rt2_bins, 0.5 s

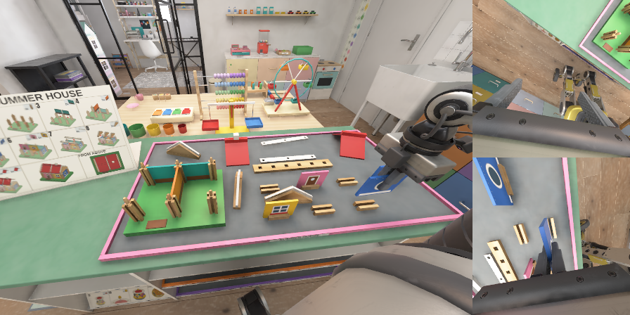R 191 -484 116, 0 0 -100, -96 29 0, 5. L 242 322 318, 0 0 -100, 0 -100 0, 110. Base. Head -25 42. Camera 116 -36 439, 67 -31 -67, -42 -91 0

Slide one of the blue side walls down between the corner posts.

0 164 200 147 127 128 177 255 128 128 128 128 128 128 0 128 128 128 128 128
